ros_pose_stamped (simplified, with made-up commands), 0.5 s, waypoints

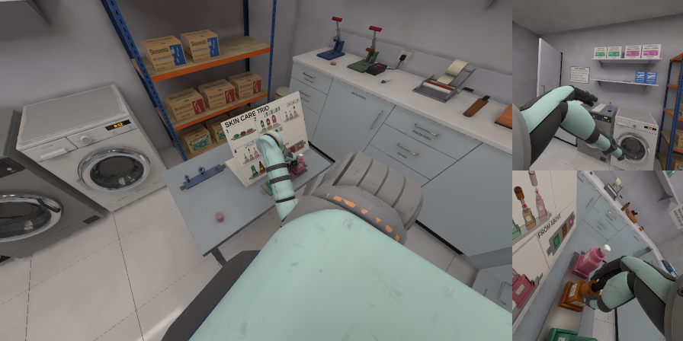R 255 -503 84, 0 0 -100, -53 -85 0, 23, tips 14 22 104, 20 58 105, 5 57 105. L 284 453 470, 65 -61 -46, -76 -51 -40, 81, tips 13 10 103, 18 -89 104, 3 -89 105. Base. Head -49 51. Camera 43 -57 657, 41 -47 -78, -75 -66 1
right_pose: {position: {x: 0.2552, y: -0.5032, z: 0.0838}, orientation: {x: -0.961, y: 0.276, z: -0.002, w: 0.002}}
right_gripper: {position: 0.0228}
right_thumb: {thumb_x: 0.0136, thumb_y: 0.0219, thumb_z: 0.1042}
right_index: {index_x: 0.0203, index_y: 0.0581, index_z: 0.1052}
right_middle: {middle_x: 0.0051, middle_y: 0.0565, middle_z: 0.1052}
left_pose: {position: {x: 0.2839, y: 0.4528, z: 0.4704}, orientation: {x: 0.701, y: -0.489, z: 0.514, w: 0.074}}
left_gripper: {position: 0.0806}
left_thumb: {thumb_x: 0.0127, thumb_y: 0.0103, thumb_z: 0.1033}
left_index: {index_x: 0.0178, index_y: -0.0890, index_z: 0.1043}
left_middle: {middle_x: 0.0034, middle_y: -0.0895, middle_z: 0.1053}
base: {forward: 0.0000, left: 0.0000, turn_left: 0.000}
head: {pan: -0.848, tilt: 0.891}

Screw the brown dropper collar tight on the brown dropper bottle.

right_pose: {position: {x: 0.2562, y: -0.5022, z: 0.0838}, orientation: {x: -0.961, y: 0.276, z: 0.000, w: 0.000}}
right_gripper: {position: 0.0306}
right_thumb: {thumb_x: 0.0136, thumb_y: 0.0184, thumb_z: 0.1042}
right_index: {index_x: 0.0204, index_y: 0.0616, index_z: 0.1052}
right_middle: {middle_x: 0.0050, middle_y: 0.0601, middle_z: 0.1043}
left_pose: {position: {x: 0.2846, y: 0.4534, z: 0.4701}, orientation: {x: 0.701, y: -0.489, z: 0.514, w: 0.074}}
base: {forward: 0.0000, left: 0.0001, turn_left: 0.000}
head: {pan: -0.847, tilt: 0.891}
